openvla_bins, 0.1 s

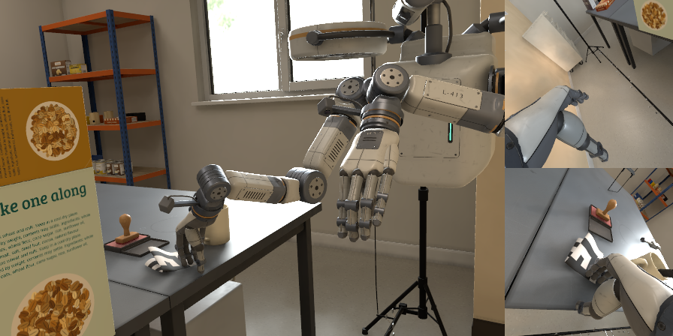R -136 219 994, 9 99 14, -60 -6 80, 51, tips 15 14 125, 21 79 125, 4 80 125, -12 80 122, -27 82 110. L 165 79 666, 7 98 17, 53 -18 83, 96, tips 15 12 123, 21 -106 124, 4 -106 125, -13 -107 122, -28 -104 102. Camera 1136, -7 -98 -17

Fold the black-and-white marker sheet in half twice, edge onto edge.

128 123 126 128 128 128 143 128 128 128 128 128 128 128 128 128 128 128 128 128 128 128 128 128 128 128 128 128 255 128 128 128 128 128 128 128 128 128 128 128 128 128 128 128
